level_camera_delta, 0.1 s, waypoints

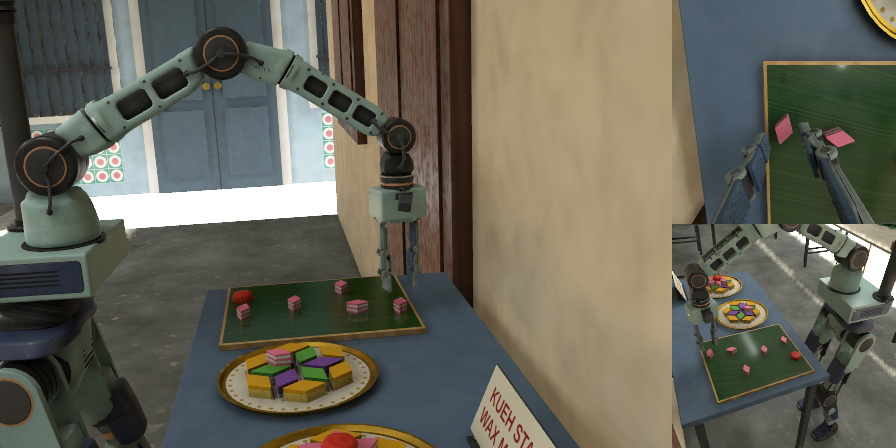R 102 443 1349, -1 100 -1, -94 -1 -35, 40. Base. Camera 524, -1 24 97, 100 5 0

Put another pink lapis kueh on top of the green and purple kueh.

R501522499500500500500 B500500500
